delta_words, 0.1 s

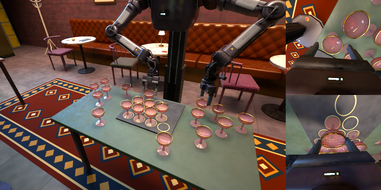R 31 532 869, -14 92 -38, 94 0 -35, 79. L 388 534 786, 0 100 -1, 3 -1 -100, 97. Base. Camera 1399, -1 53 85, 100 2 0

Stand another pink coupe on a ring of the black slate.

R left 3 down 12 near 5 close 10 L left 3 down 19 away 1 B500500500
